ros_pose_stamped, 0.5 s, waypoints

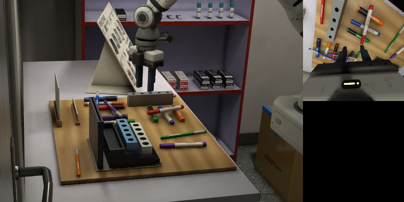R 481 -347 114, 0 0 -100, -49 87 0, 41. Base. Camera 865 1090 630, -26 -90 -36, -97 26 4
pose: {position: {x: 0.4805, y: -0.3472, z: 0.1142}, orientation: {x: -0.256, y: 0.967, z: 0.002, w: 0.001}}
gripper: {position: 0.0414}
base: {forward: 0.0000, left: 0.0000, turn_left: 0.000}

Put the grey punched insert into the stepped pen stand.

pose: {position: {x: 0.4382, y: -0.4330, z: 0.0883}, orientation: {x: -0.028, y: 1.000, z: 0.001, w: 0.001}}
base: {forward: -0.0002, left: 0.0000, turn_left: 0.000}
